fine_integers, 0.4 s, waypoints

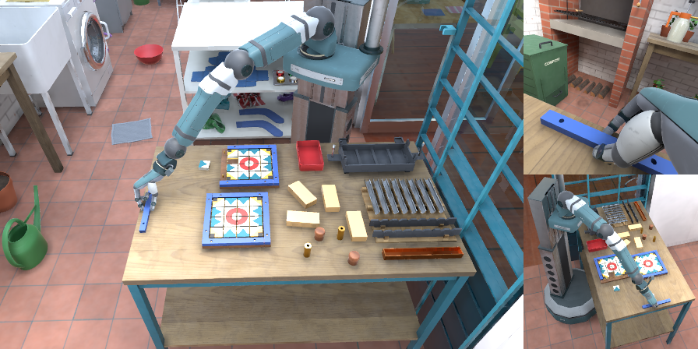R 770 -283 16, 41 26 -87, 54 -84 0, 8, tips 15 30 125, 16 61 126, 7 43 74. Base. Camera 1339 546 1067, -61 -37 -70, -52 85 0
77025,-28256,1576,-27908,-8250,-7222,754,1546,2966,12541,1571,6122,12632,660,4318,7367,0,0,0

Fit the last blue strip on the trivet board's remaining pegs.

76297,-27991,2475,-27948,-8235,-7231,0,1549,3483,12389,1563,5759,12425,663,4332,6966,9,0,0
